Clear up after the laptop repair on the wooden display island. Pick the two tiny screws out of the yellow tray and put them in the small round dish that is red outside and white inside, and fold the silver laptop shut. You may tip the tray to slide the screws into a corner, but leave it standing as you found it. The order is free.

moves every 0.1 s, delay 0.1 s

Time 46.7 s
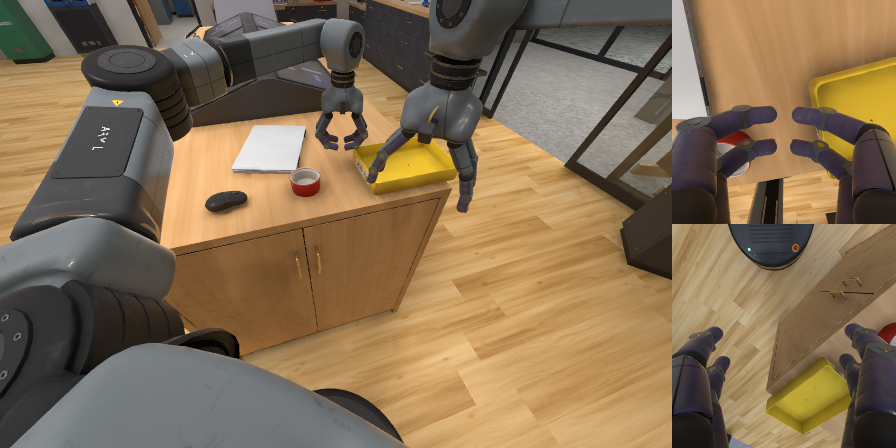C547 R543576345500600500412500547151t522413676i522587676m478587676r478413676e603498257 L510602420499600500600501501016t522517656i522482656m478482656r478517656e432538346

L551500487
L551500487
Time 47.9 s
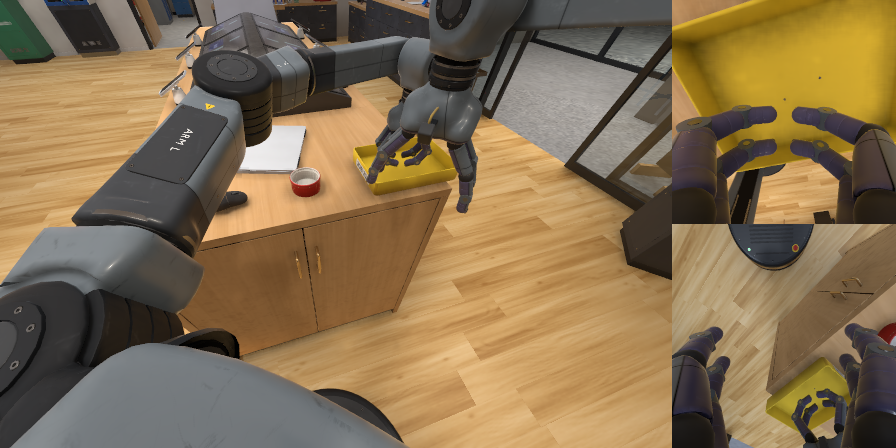C547 R543577345500600500412500547151t522413676i522587676m478587676r478413676e603498257 L551609410499600500600501503016t522517656i522482656m478482656r478517656e465540348

L500525500
L500529499
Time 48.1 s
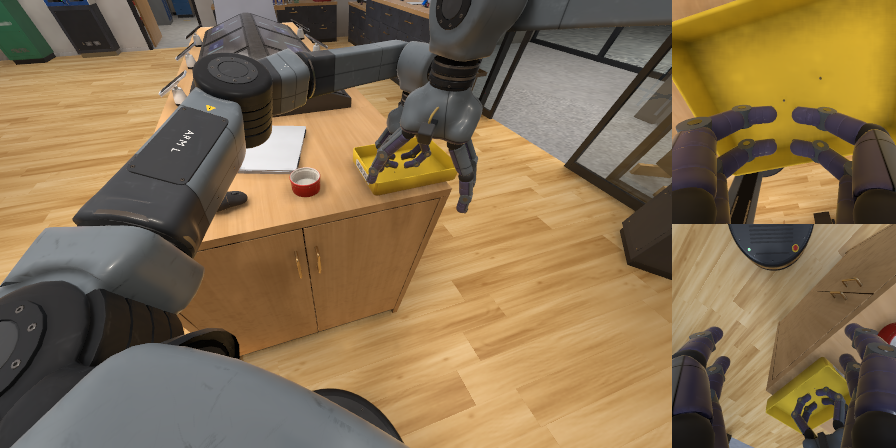C547 R543577345500600500412500547151t522413676i522587676m478587676r478413676e603498258 L551612410499600500600501503016t522517656i522482656m478482656r478517656e465541349

L500525499
L499519499
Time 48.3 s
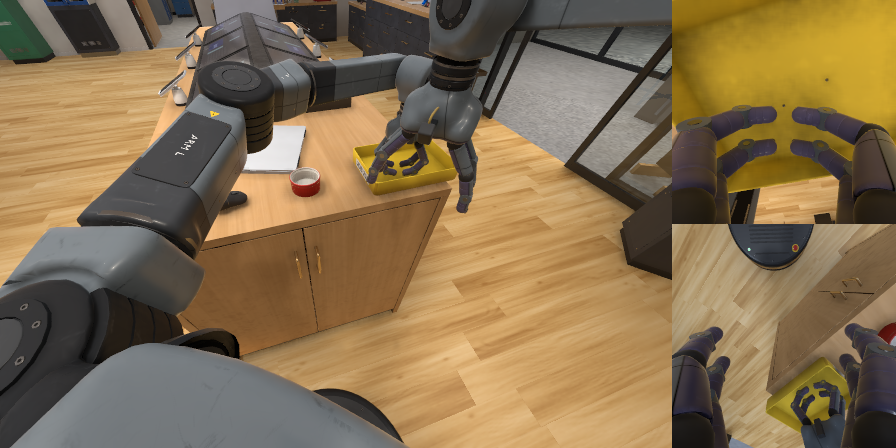C547 R543577345500600500412500547151t522413676i522587676m478587676r478413676e603498257 L551619410499600500600501503016t522517656i522482656m478482656r478517656e465543349

L499512500
L500505500
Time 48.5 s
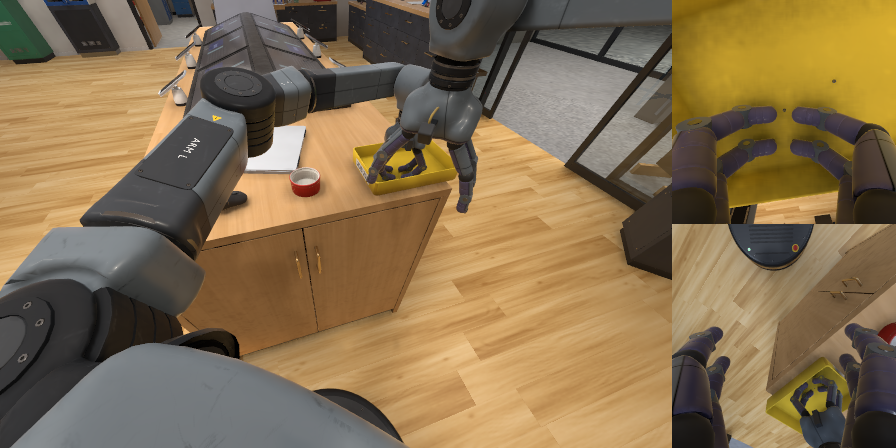C547 R543577345500600500412500547151t522413676i522587676m478587676r478413676e603498257 L551622409499600500600501503016t522517656i522482656m478482656r478517656e465545349

hold
hold
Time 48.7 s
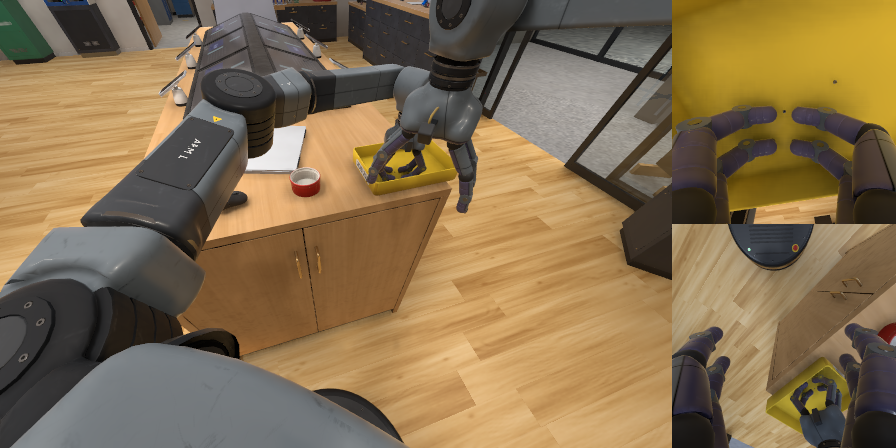C547 R543577345500600500412500547151t522413676i522587676m478587676r478413676e603498258 L551623410500600500600500503015t522517656i522482656m478483656r478517656e465546349

Lt500495500i500504500m500504500r500496500
Li500505500m500505500r500495500
Lt500495500
